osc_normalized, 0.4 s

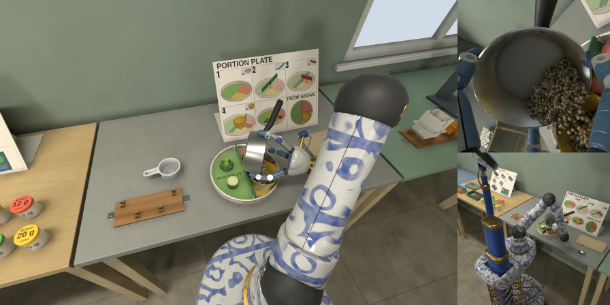R 411 -73 129, 56 83 -1, -8 3 -100, 129, tips 0 -74 147, 61 38 146, -63 37 145. Base. Head -15 49. Camera 15 131 633, 63 -17 -76, -26 -97 0

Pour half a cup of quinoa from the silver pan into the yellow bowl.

[-0.215, 0.115, 0.010, -0.365, -0.707, -0.038, -0.61, 0.000, 0.000, 0.000, 0.000, 0.000, 0.000, 0.000, 0.000, 0.000, 0.000, 0.000, 0.000, 0.000, 0.000]
